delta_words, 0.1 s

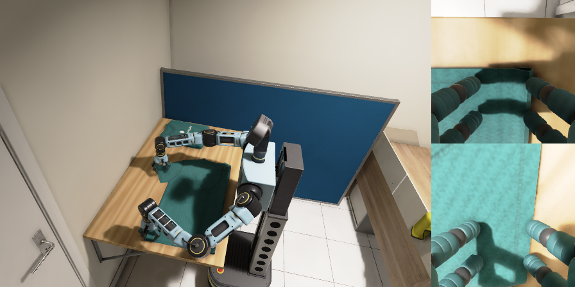R -261 1233 1234, -2 100 -1, -91 -2 -41, 40, tips 19 -28 131, 19 28 131, -19 28 131, -19 -28 131. L -237 1233 761, 0 100 0, -98 0 18, 40, tips 18 28 131, 19 -28 132, -19 -28 131, -19 28 131. Base. Camera 1259, 5 62 78, 100 -8 0

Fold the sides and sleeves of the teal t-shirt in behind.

R right 0 close 1i500500500m500500500r500500500 L tipaway 0 close 1i500500500m500500500r500500500 B500500500
